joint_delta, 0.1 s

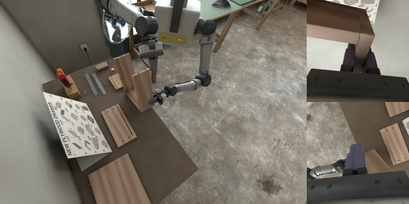R joints 130 25 -113 87 -74 53 33, 622 -58 1239, 56 31 -77, 48 -87 0, 0. L joints 34 14 -53 95 4 -17 17, 583 -70 896, 70 -71 -1, 69 68 24, 15. Torso joints 283. Base. Camera 1089 2 1700, -53 -5 -85, -18 98 5

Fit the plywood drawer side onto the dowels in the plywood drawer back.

R500500500499500500499501 L470483517454528550532485 B500500500
